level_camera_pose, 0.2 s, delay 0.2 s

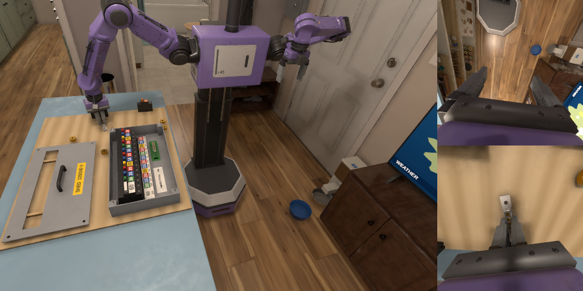R -503 708 929, 0 100 0, -83 0 -56, 11. L 350 427 966, 0 100 0, 95 0 31, 94. Base. Camera 1562, 6 66 75, 100 -9 0
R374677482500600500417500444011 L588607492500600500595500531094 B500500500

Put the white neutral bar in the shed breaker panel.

R374669482500600500417500444000
